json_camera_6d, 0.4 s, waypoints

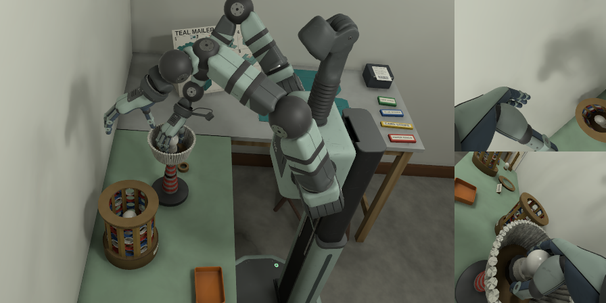R -184 -21 1581, -10 70 71, -67 48 -57, 53, tips 13 7 104, 18 72 106, 3 72 105, -11 72 102. L -225 -63 1093, -11 70 70, 99 0 16, 81, tips 13 10 103, 18 -89 104, 3 -89 105, -11 -90 102. Base. Camera 1368, 11 -70 -70
{"right": {"position": [-0.184, -0.021, 1.581], "rotation": [0.735, 0.532, -0.421, -0.670, 0.477, -0.569], "gripper": 0.053, "thumb": [0.013, 0.007, 0.104], "index": [0.018, 0.072, 0.106], "middle": [0.003, 0.072, 0.105], "ring": [-0.011, 0.072, 0.102]}, "left": {"position": [-0.225, -0.063, 1.093], "rotation": [-0.113, -0.711, 0.694, 0.988, -0.005, 0.156], "gripper": 0.081, "thumb": [0.013, 0.010, 0.103], "index": [0.018, -0.089, 0.104], "middle": [0.003, -0.089, 0.105], "ring": [-0.011, -0.090, 0.102]}, "base": [0.000, 0.000, 0.000]}

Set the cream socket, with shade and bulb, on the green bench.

{"right": {"position": [-0.187, -0.020, 1.580], "rotation": [0.136, 0.710, -0.691, -0.986, 0.026, -0.167], "gripper": 0.053, "thumb": [0.013, 0.006, 0.104], "index": [0.018, 0.072, 0.105], "middle": [0.003, 0.072, 0.105], "ring": [-0.011, 0.072, 0.102]}, "left": {"position": [-0.225, -0.062, 1.093], "rotation": [-0.113, -0.712, 0.693, 0.988, -0.005, 0.156], "gripper": 0.081, "thumb": [0.013, 0.010, 0.103], "index": [0.018, -0.089, 0.104], "middle": [0.003, -0.089, 0.105], "ring": [-0.011, -0.090, 0.102]}, "base": [0.000, 0.000, 0.000]}
